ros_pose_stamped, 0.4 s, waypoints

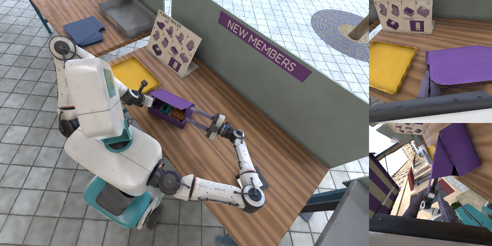R 406 -156 207, 0 100 -3, -62 -2 -78, 50. L 443 110 113, 65 0 -76, 2 -100 2, 2. Base. Camera -86 -295 986, 48 16 -86, 47 -88 10
right_pose: {position: {x: 0.4059, y: -0.1559, z: 0.2073}, orientation: {x: -0.678, y: 0.238, z: 0.228, w: 0.657}}
right_gripper: {position: 0.0500}
left_pose: {position: {x: 0.4433, y: 0.1101, z: 0.1132}, orientation: {x: 0.939, y: 0.013, z: 0.343, w: 0.007}}
left_gripper: {position: 0.0020}
base: {forward: 0.0000, left: 0.0000, turn_left: 0.000}

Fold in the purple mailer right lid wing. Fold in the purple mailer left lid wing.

right_pose: {position: {x: 0.4043, y: -0.1555, z: 0.2100}, orientation: {x: -0.666, y: 0.239, z: 0.237, w: 0.666}}
left_pose: {position: {x: 0.4434, y: 0.1100, z: 0.1134}, orientation: {x: 0.938, y: 0.013, z: 0.346, w: 0.009}}
left_gripper: {position: 0.0000}
base: {forward: -0.0002, left: 0.0000, turn_left: 0.000}
